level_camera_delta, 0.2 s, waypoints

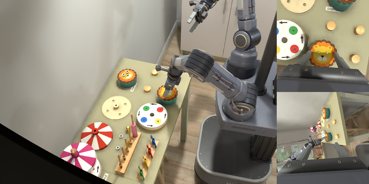R 206 1114 1414, -60 34 -73, 21 94 27, 80. L 48 1260 1071, -28 96 9, 30 0 95, 79. Camera 1336, -6 76 64, 100 8 0

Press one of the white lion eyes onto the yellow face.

R501500500500500500500 L478476489498500496500
